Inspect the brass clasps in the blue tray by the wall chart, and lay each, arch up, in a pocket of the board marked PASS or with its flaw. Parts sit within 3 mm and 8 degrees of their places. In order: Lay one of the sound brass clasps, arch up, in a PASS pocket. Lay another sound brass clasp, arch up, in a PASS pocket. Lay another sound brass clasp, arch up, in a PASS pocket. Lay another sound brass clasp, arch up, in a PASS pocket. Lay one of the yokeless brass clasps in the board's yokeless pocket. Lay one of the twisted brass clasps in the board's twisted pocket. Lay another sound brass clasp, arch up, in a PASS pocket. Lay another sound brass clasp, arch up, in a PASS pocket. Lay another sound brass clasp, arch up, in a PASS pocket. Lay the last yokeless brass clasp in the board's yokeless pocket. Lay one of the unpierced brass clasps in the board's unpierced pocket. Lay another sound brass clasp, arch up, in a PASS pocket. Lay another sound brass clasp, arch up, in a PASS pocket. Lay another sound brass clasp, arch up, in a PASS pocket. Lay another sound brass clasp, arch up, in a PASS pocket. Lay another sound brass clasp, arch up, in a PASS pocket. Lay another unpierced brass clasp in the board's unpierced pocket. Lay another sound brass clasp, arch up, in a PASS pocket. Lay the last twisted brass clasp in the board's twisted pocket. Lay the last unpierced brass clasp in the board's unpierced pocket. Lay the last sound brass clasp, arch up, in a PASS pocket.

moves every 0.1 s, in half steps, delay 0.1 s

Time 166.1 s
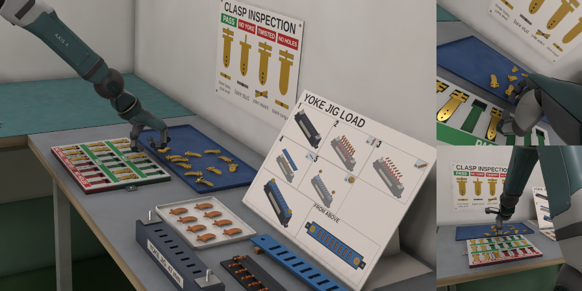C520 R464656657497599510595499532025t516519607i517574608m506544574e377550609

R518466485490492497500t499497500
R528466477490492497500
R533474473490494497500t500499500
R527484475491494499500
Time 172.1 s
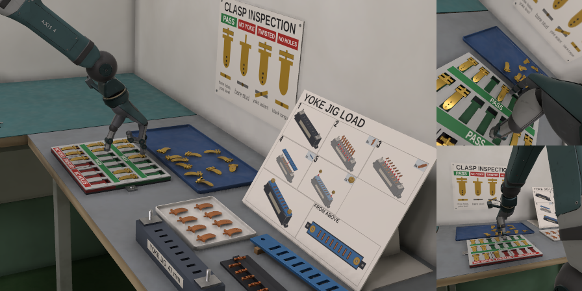C520 R452652647481598491588521542056t515498625i515596626m506544574e371546605

R541498479500508500500
R529498486500506500500
R518498491
hold
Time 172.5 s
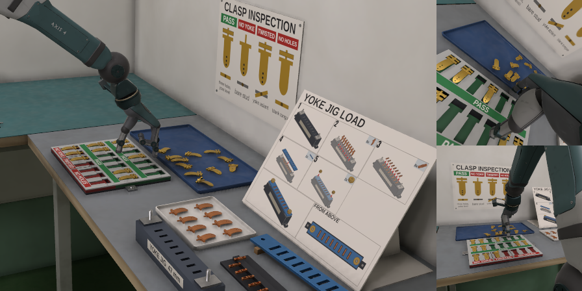C520 R458651645480598492590521538056t515498625i515596626m506544574e375548605

hold
R499500498
hold
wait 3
R494500502
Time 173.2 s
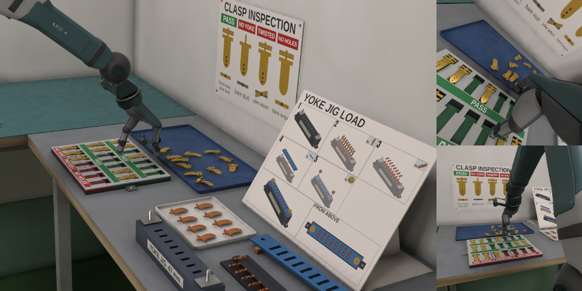C520 R459651644480598492590521538056t515498625i515596626m506544574e375548605

R489500504
R480498509500496500500
R470498513500494500500
R462496518500494500500
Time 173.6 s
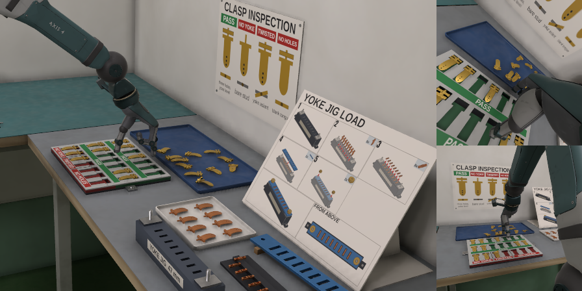C520 R455651646481598491589521540056t515498625i515596626m506544574e372547605

R455496518500492500500
R458498519500492500500
R465500516500494500500
R476502511501496502500
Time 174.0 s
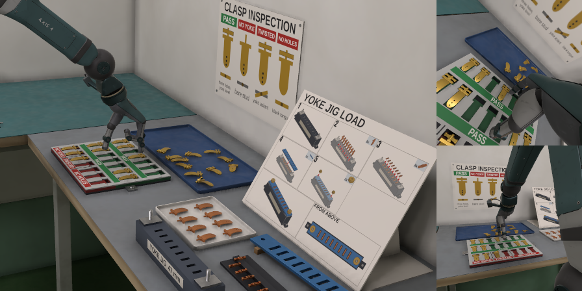C520 R447651649481598491587521544056t515498625i515596626m506544574e367545604

R486504507
hold
hold
R500504500
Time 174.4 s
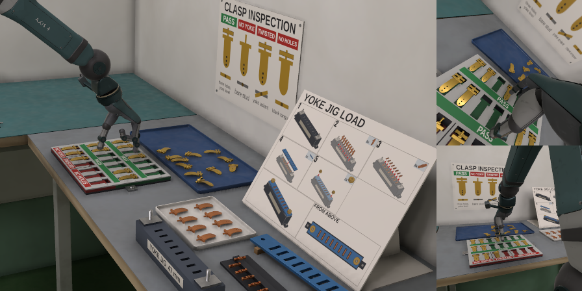C520 R445651650481598490587521545056t515498625i515596626m506544574e366545604

R500508500
R500510500
R500506500
hold
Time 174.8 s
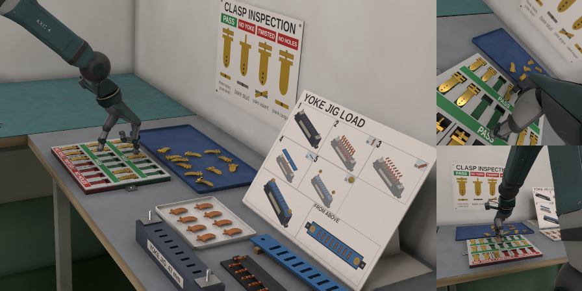C520 R445653650481598490587521545056t515498625i515596626m506544574e367545605

hold
R500502500
hold
R500504500
hold
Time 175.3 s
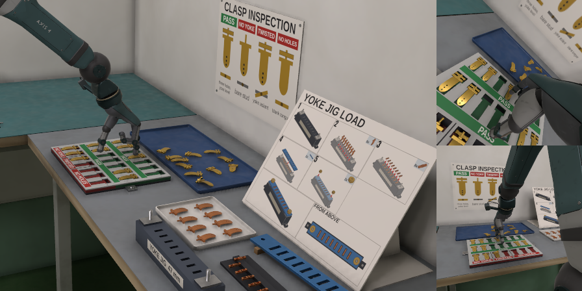C520 R445653650481598490587521545056t515498625i515596626m506544574e367545605

hold
R498502501
hold
R500504500
R502504499
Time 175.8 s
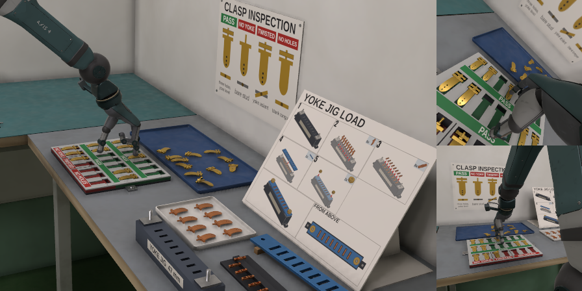C520 R445654650481598491587521545056t515498625i515596626m506544574e368545605

R502504499i500500499
R504504499
R504504499
hold
R502504499
